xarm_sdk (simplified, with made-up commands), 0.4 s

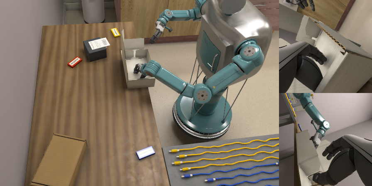R 423 -234 856, 73 33 -60, 21 73 65, 50, tips 15 14 124, 21 79 125, 4 80 125. L 586 -21 797, 34 -10 -93, 23 97 -2, 69, tips 13 -4 125, 19 -88 125, 4 -88 125. Base. Camera 976 913 1940, -25 -57 -79, -94 33 6
right.set_servo_cartesian([422.6, -233.6, 856.4, 132.9, 27.5, 137.3])
right.set_gripper_position(446)
right.move_thumb(15.3, 14.2, 124.3)
right.move_index(21.2, 79.4, 125.2)
right.move_middle(3.9, 79.7, 124.9)
left.set_servo_cartesian([586.3, -21.0, 797.2, -179.0, 20.8, 167.0])
left.set_gripper_position(615)
left.move_thumb(13.3, -3.9, 124.5)
left.move_index(18.6, -88.4, 124.6)
left.move_middle(4.1, -88.3, 125.4)
base.move(0.0, 0.0, 0.0)

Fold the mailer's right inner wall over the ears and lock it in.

right.set_servo_cartesian([412.9, -243.4, 780.2, 126.8, 34.8, 126.5])
right.set_gripper_position(443)
right.move_thumb(15.3, 14.6, 124.3)
right.move_index(21.2, 79.2, 125.2)
right.move_middle(4.0, 79.9, 124.9)
left.set_servo_cartesian([588.4, -17.9, 778.2, -180.0, 19.8, 166.6])
left.set_gripper_position(596)
left.move_thumb(14.9, -6.0, 124.2)
left.move_index(20.8, -87.6, 125.2)
left.move_middle(4.1, -88.1, 125.4)
base.move(-0.1, 0.0, 0.0)
